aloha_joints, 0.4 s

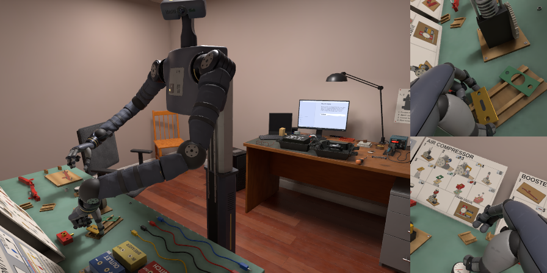R joints 6 60 -39 91 -19 16 90, 499 -280 983, 29 51 -81, 83 29 47, 46, tips 15 16 124, 24 77 126, 7 77 126, -10 40 66, -21 39 60. L joints 31 19 -39 60 71 -62 -54, 522 103 873, -19 -8 -98, -41 91 0, 38, tips 15 -9 124, 15 -81 125, 6 -44 70, -10 -40 62, -21 -40 55. Torso joints 905. Base. Camera 637 978 1383, -54 -81 -23, -83 56 -2
[0.540, 0.329, -0.683, 1.052, 1.238, -1.080, -0.938, 0.40, 0.015, -0.009, 0.124, 0.015, -0.081, 0.125, 0.006, -0.044, 0.070, -0.010, -0.040, 0.062, -0.021, -0.040, 0.055, 0.104, 1.056, -0.672, 1.595, -0.333, 0.287, 1.563, 0.48, 0.015, 0.016, 0.124, 0.024, 0.077, 0.126, 0.007, 0.077, 0.126, -0.010, 0.040, 0.066, -0.021, 0.039, 0.060, 0.905, 0.000, 0.000, 0.000]

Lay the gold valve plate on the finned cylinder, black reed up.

[0.539, 0.340, -0.682, 1.085, 1.233, -1.092, -0.912, 0.25, 0.016, -0.022, 0.123, 0.016, -0.069, 0.124, 0.006, -0.044, 0.065, -0.010, -0.041, 0.057, -0.021, -0.040, 0.052, 0.103, 1.056, -0.671, 1.596, -0.333, 0.287, 1.563, 0.48, 0.015, 0.016, 0.124, 0.024, 0.077, 0.126, 0.007, 0.078, 0.125, -0.010, 0.040, 0.066, -0.021, 0.039, 0.060, 0.905, 0.000, 0.000, 0.000]
